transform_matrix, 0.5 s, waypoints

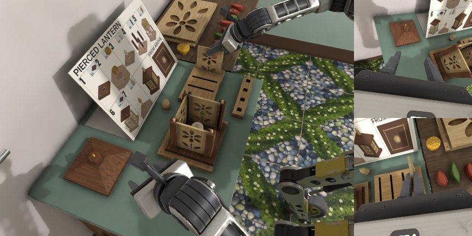R 586 -305 121, 67 -4 -74, -5 -100 0, 5. L 602 258 209, 62 -37 -70, -51 -86 0, 58. Base. Camera 451 463 746, 20 -56 -80, -95 -31 -2
right matrix: 0.742 -0.050 0.669 0.586 -0.036 -0.999 -0.035 -0.305 0.670 0.002 -0.743 0.121; gripper: 0.005
left matrix: 0.600 -0.511 0.616 0.602 -0.356 -0.860 -0.366 0.258 0.717 0.001 -0.698 0.209; gripper: 0.058
base: 0.000 0.000 0.000

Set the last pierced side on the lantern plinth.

right matrix: 0.666 0.440 0.603 0.572 0.328 -0.898 0.293 -0.257 0.670 0.002 -0.742 0.287; gripper: 0.000
left matrix: 0.600 -0.511 0.616 0.602 -0.356 -0.860 -0.366 0.258 0.717 0.001 -0.697 0.209
